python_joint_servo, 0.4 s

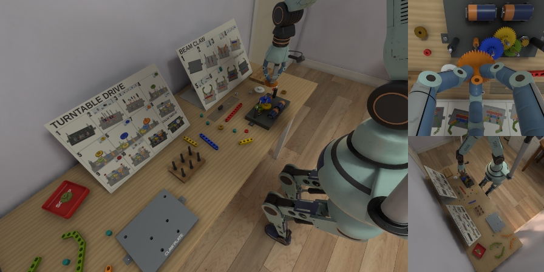R joints 24 13 120 7 38 -87, 349 -164 865, 0 0 -100, 53 85 0, 9, tips 0 -12 146, 12 6 146, -10 5 146. Torso joints 193. Base. Camera 108 572 1355, 44 -48 -76, -79 -62 -6
arm.servo_j([0.424, 0.229, 2.091, 0.127, 0.657, -1.527])
arm.gripper.move(0.009)
arm.move_thumb(0.000, -0.012, 0.146)
arm.move_index(0.012, 0.006, 0.146)
arm.move_middle(-0.010, 0.005, 0.146)
torso.move(0.193)
base.move(0.000, 0.000, 0.000)

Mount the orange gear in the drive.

arm.servo_j([0.431, 0.256, 2.132, 0.141, 0.590, -1.551])
arm.gripper.move(0.000)
arm.move_thumb(0.000, -0.004, 0.142)
arm.move_index(0.001, 0.001, 0.140)
arm.move_middle(0.001, -0.001, 0.140)
